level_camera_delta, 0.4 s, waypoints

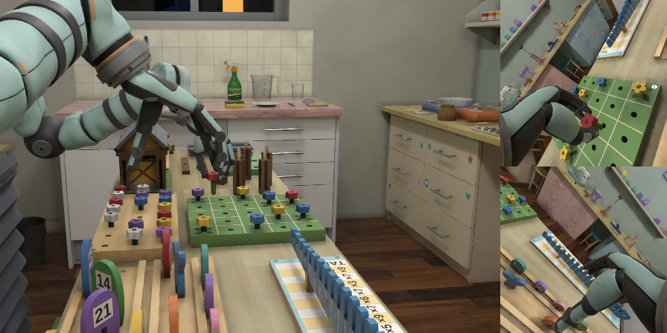R -90 136 624, 0 100 0, 99 0 15, 81, tips 13 -10 103, 18 89 104, 3 90 105. L -75 250 1038, -1 100 0, -96 -1 26, 20, tips 13 -23 104, 20 -55 105, 5 -56 105. Base. Camera 334, 0 22 98, 100 0 0

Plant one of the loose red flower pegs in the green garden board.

R501500500 L569519510501489499485t501491498i499504499m500506498 B500500500
